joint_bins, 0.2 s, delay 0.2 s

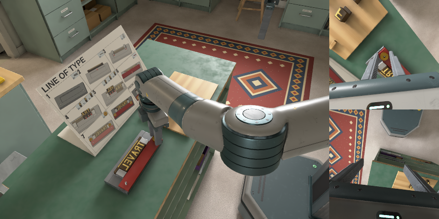R joints 122 42 -105 133 -68 80 -95, 425 -174 1095, 0 0 -100, 0 100 0, 128. L joints 95 43 -111 82 96 -73 85, 684 336 895, 0 0 -100, -74 68 0, 33. Torso joints 716. Camera 450 789 1604, 27 -62 -74, -93 -37 -3

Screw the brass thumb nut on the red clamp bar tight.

128 128 128 128 127 128 128 255 129 127 126 127 129 129 208 66 129
